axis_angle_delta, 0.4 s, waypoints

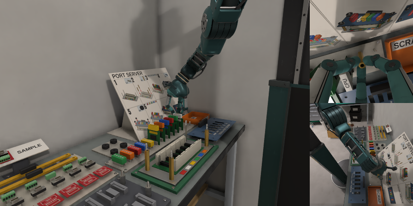R -1 -517 67, -3 -15 -99, -98 22 -1, 7, tips 0 -11 151, 11 6 151, -10 6 151. Base. Camera 415 270 320, -35 -91 -22, -93 37 -3

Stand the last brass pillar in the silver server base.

position: 0.2 0.5 6.0; rotation: -0.65 0.12 -0.75 0.1; gripper: 0.0; thumb: 0.0 1.3 -0.7; index: -1.8 -1.1 -1.2; middle: 1.8 -1.0 -1.2
base: 0.0 0.0 0.0
